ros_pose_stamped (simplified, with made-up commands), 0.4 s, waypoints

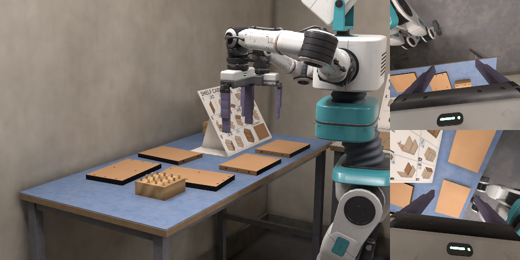R 400 -171 189, 0 0 -100, -100 0 0, 128. L 309 387 261, -1 -2 -100, 18 98 -2, 128. Base. Camera -227 2012 605, 38 -90 -21, -92 -38 0
right_pose: {position: {x: 0.4000, y: -0.1707, z: 0.1890}, orientation: {x: -0.706, y: 0.708, z: -0.002, w: 0.001}}
right_gripper: {position: 0.1280}
left_pose: {position: {x: 0.3094, y: 0.3869, z: 0.2611}, orientation: {x: -0.093, y: -0.996, z: 0.012, w: 0.002}}
left_gripper: {position: 0.1280}
base: {forward: 0.0000, left: 0.0000, turn_left: 0.000}

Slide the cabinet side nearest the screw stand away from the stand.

right_pose: {position: {x: 0.4000, y: -0.1708, z: 0.1888}, orientation: {x: -0.706, y: 0.708, z: -0.002, w: 0.001}}
left_pose: {position: {x: 0.3242, y: 0.3742, z: 0.1655}, orientation: {x: -0.325, y: -0.946, z: 0.014, w: 0.007}}
